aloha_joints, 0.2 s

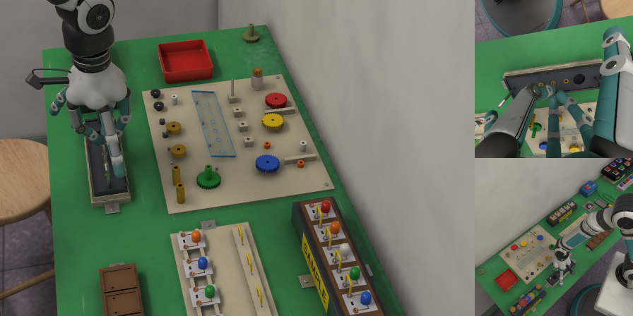R joints -8 17 136 0 27 0, 413 52 63, 0 0 -100, 99 14 0, 6, tips 0 -10 147, 105 -34 136, 7 9 147, -7 9 148, -109 -36 132. Torso joints 668. Base. Camera 64 -922 904, 41 63 -66, 85 -53 1
[-0.143, 0.290, 2.382, -0.001, 0.470, 0.006, 0.04, 0.000, -0.010, 0.147, 0.105, -0.034, 0.136, 0.007, 0.009, 0.147, -0.007, 0.009, 0.148, -0.109, -0.036, 0.132, 0.668, 0.000, 0.000, 0.000]

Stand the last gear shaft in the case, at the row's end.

[-0.142, 0.236, 2.362, 0.000, 0.545, 0.004, 0.11, 0.000, -0.017, 0.147, 0.108, -0.036, 0.133, 0.009, 0.013, 0.147, -0.010, 0.014, 0.147, -0.111, -0.036, 0.131, 0.668, 0.000, 0.000, 0.000]
